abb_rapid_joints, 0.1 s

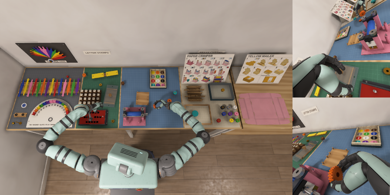R joints 63 74 -64 97 130 -40 48, 533 -186 123, -26 80 -54, 94 8 -34, 31, tips 13 17 104, 20 61 105, 5 61 105. L joints 82 93 -71 116 112 -54 17, 489 268 199, 0 1 -100, -77 64 0, 38, tips 13 -14 104, 20 -64 105, 5 -64 105. Torso joints 219. Base. Camera 103 -98 1420, 37 -1 -93, -1 -100 0
T_ROB_R: MoveAbsJ [62.6,74.0,-64.2,97.3,130.3,-40.0,48.5], vmax, fine, tool0;
T_ROB_R: g_MoveTo 31.1;
T_ROB_R: Set_thumb [12.7,17.4,104.1];
T_ROB_R: Set_index [20.4,61.3,105.1];
T_ROB_R: Set_middle [4.8,60.9,104.7];
T_ROB_L: MoveAbsJ [81.8,92.9,-71.0,116.4,112.3,-53.7,17.2], vmax, fine, tool0;
T_ROB_L: g_MoveTo 37.7;
T_ROB_L: Set_thumb [12.7,-14.0,104.4];
T_ROB_L: Set_index [20.0,-64.4,105.5];
T_ROB_L: Set_middle [5.1,-64.2,105.4];
Set_torso [219.2];
Set_base [0.0,0.0,0.0];

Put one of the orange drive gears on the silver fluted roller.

T_ROB_R: MoveAbsJ [58.5,76.1,-62.9,102.6,131.8,-33.3,50.7], vmax, fine, tool0;
T_ROB_R: g_MoveTo 16.4;
T_ROB_R: Set_thumb [15.5,42.6,96.3];
T_ROB_R: Set_index [19.1,47.6,101.9];
T_ROB_R: Set_middle [5.3,48.6,100.8];
T_ROB_L: g_MoveTo 37.6;
T_ROB_L: Set_thumb [13.1,-14.0,104.2];
T_ROB_L: Set_index [20.0,-64.3,105.5];
T_ROB_L: Set_middle [5.2,-64.2,105.4];
Set_base [-0.1,0.1,0.0];
